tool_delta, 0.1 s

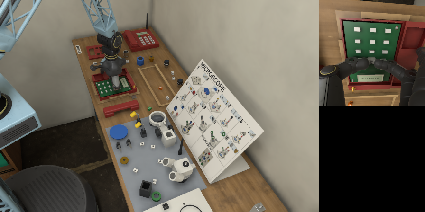R -187 897 993, -3 100 6, -38 -6 92, 10, tips 0 -18 158, 30 108 169, 0 15 160, -30 110 169. Base. Camera 933, 4 72 69, 100 -5 0

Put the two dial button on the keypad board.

R500500500500500500501t500499500i500501500m500501500r500501500 B500500500
